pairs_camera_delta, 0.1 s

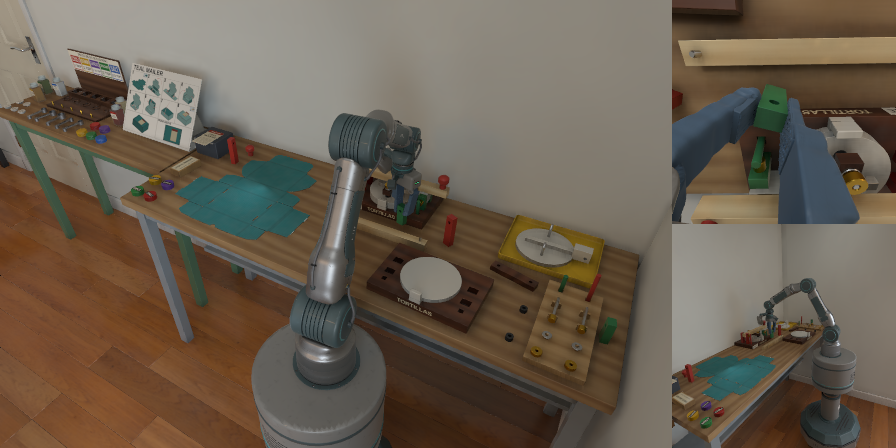R 204 -52 1512, 2 78 62, -66 -46 60, 25. Base. Camera 987, -2 -78 -62

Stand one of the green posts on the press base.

position x=+20 y=+7 z=-44 rotation rx=-0.1 ry=-1.6 rz=-1.2 grip=-25 | base forward=+0 left=+0 turn_left=+0.0
